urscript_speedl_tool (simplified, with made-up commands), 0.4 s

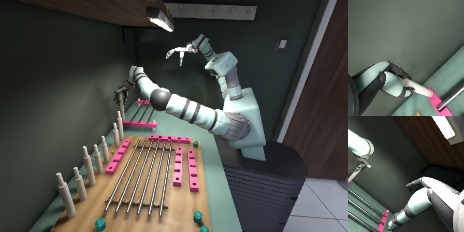R 4 127 1094, -42 91 7, -90 -42 14, 81, tips 13 -10 103, 18 89 104, 3 90 105. L -290 344 885, -2 100 1, 100 2 -6, 16, tips 12 -25 105, 18 -55 107, 3 -52 107. Base. Camera 512, 2 42 91, 100 -4 0

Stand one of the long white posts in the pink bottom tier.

right: speedl(in_tool([0.000, 0.000, -0.001, 0.00, 0.00, 0.00]), a=5)
right: rq_move(0)
right: set_thumb([0.000, 0.000, 0.000])
right: set_index([0.000, 0.000, 0.000])
right: set_middle([0.000, 0.000, 0.000])
left: speedl(in_tool([0.000, -0.001, 0.003, 0.00, 0.00, 0.00]), a=5)
left: rq_move(181)
left: set_thumb([-0.003, 0.032, 0.003])
left: set_index([-0.001, -0.015, 0.003])
left: set_middle([-0.001, -0.018, 0.004])
set_base([0.000, 0.000, 0.000])
